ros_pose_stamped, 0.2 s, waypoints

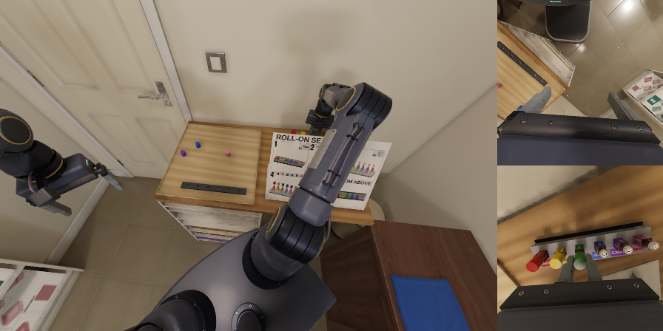R 361 -668 101, 0 0 -100, -86 -52 0, 22. L 413 166 324, 0 0 -100, 0 100 0, 110. Base. Head -35 55. Camera 31 -43 740, 47 -33 -82, -58 -82 0
right_pose: {position: {x: 0.3613, y: -0.6682, z: 0.1013}, orientation: {x: -0.871, y: 0.491, z: 0.002, w: 0.001}}
right_gripper: {position: 0.0224}
left_pose: {position: {x: 0.4133, y: 0.1660, z: 0.3240}, orientation: {x: 0.000, y: -1.000, z: 0.000, w: 0.001}}
left_gripper: {position: 0.1100}
base: {forward: 0.0000, left: 0.0000, turn_left: 0.000}
head: {pan: -0.615, tilt: 0.961}

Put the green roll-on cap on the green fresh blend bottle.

right_pose: {position: {x: 0.3614, y: -0.6686, z: 0.0910}, orientation: {x: -0.892, y: 0.453, z: -0.002, w: 0.001}}
right_gripper: {position: 0.0000}
left_pose: {position: {x: 0.4132, y: 0.1658, z: 0.3241}, orientation: {x: 0.000, y: -1.000, z: 0.000, w: 0.001}}
